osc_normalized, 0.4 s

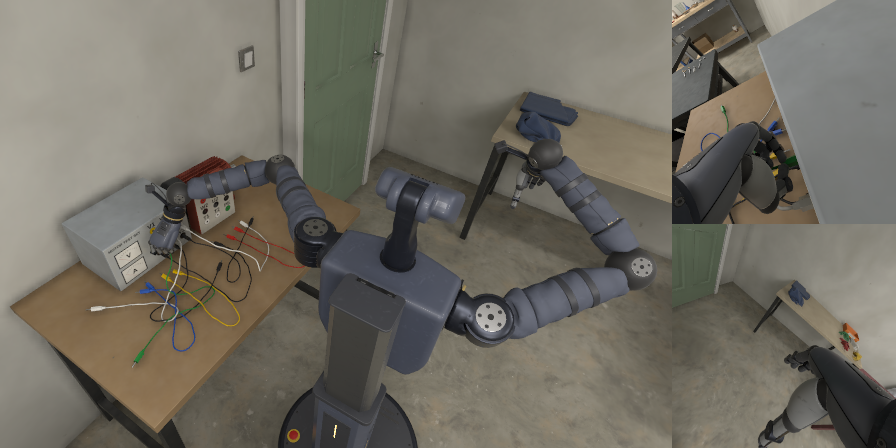R 506 -185 397, 0 0 -100, 100 0 0, 96, tips 15 -12 123, 21 106 124, 4 106 125, -13 107 122, -28 104 102. L -6 745 86, 19 20 -96, 98 4 21, 0, tips 17 -39 106, 19 -53 108, 7 -44 65, -10 -41 58, -22 -41 53. Base. Camera -583 -149 1107, 66 32 -68, 49 -87 7

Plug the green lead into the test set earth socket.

[0.000, 0.000, 0.000, 0.000, 0.000, 0.000, -1.00, 0.000, 0.000, 0.000, 0.000, 0.000, 0.000, 0.000, 0.000, 0.000, 0.000, 0.000, 0.000, 0.000, 0.000, 0.000, 0.000, 0.000, 0.000, 0.000, 0.000, 0.000, 0.83, -0.011, 0.102, 0.029, -0.026, -0.105, 0.038, 0.000, 0.000, 0.026, 0.001, -0.007, 0.031, 0.000, 0.005, 0.017, 0.000, 0.000, 0.000]
